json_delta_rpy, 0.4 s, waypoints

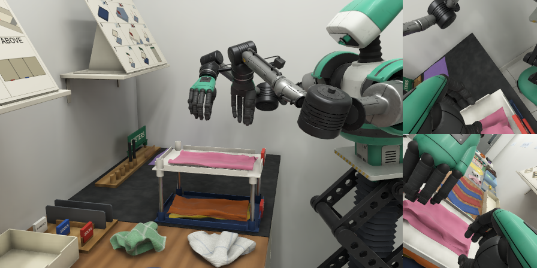R 520 -88 287, 7 19 -98, 27 94 20, 30, tips 15 26 124, 21 70 125, 4 71 125, -13 70 122, -28 73 109. L 400 6 291, 3 12 -99, 23 96 13, 31, tips 16 -25 124, 21 -69 125, 4 -73 125, -13 -71 122, -28 -73 109. Base. Camera 604 1191 556, -5 -97 -25, -100 5 0

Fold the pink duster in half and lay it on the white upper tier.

{"right": {"position": {"x": -57.5, "y": 36.7, "z": -10.9}, "rotation": {"roll": 3.3, "pitch": -0.8, "yaw": -0.5}, "grip": 0.22, "thumb": {"thumb_x": -0.2, "thumb_y": 3.2, "thumb_z": 0.4}, "index": {"index_x": 0.0, "index_y": -5.5, "index_z": 0.3}, "middle": {"middle_x": 0.0, "middle_y": -6.2, "middle_z": 0.2}, "ring": {"ring_x": 0.0, "ring_y": -6.8, "ring_z": 0.0}, "little": {"little_x": 0.0, "little_y": -7.3, "little_z": 0.0}}, "left": {"position": {"x": 6.5, "y": 32.3, "z": -11.1}, "rotation": {"roll": -10.2, "pitch": 2.5, "yaw": 1.1}, "grip": 0.23, "thumb": {"thumb_x": -0.1, "thumb_y": -3.6, "thumb_z": 0.0}, "index": {"index_x": 0.0, "index_y": 4.3, "index_z": -0.2}, "middle": {"middle_x": 0.0, "middle_y": 7.2, "middle_z": 0.1}, "ring": {"ring_x": 0.0, "ring_y": 6.7, "ring_z": 0.0}, "little": {"little_x": 0.0, "little_y": 6.7, "little_z": 0.0}}}
